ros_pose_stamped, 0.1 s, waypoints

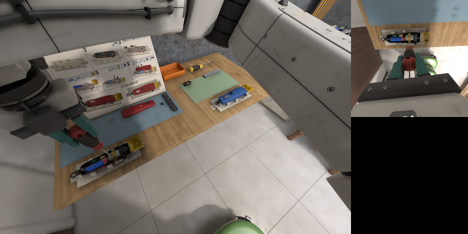R 717 291 1058, -3 -1 -100, 17 -99 0, 31. Base. Head -28 54. Camera 506 161 1304, 51 -27 -81, -47 -88 0
pose: {position: {x: 0.7171, y: 0.2913, z: 1.0578}, orientation: {x: 0.996, y: 0.086, z: -0.015, w: 0.002}}
gripper: {position: 0.0310}
base: {forward: 0.0000, left: 0.0000, turn_left: 0.000}
head: {pan: -0.488, tilt: 0.950}

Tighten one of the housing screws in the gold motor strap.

pose: {position: {x: 0.7170, y: 0.2895, z: 1.0545}, orientation: {x: 0.998, y: -0.067, z: -0.015, w: -0.002}}
gripper: {position: 0.0214}
base: {forward: 0.0001, left: -0.0001, turn_left: 0.000}
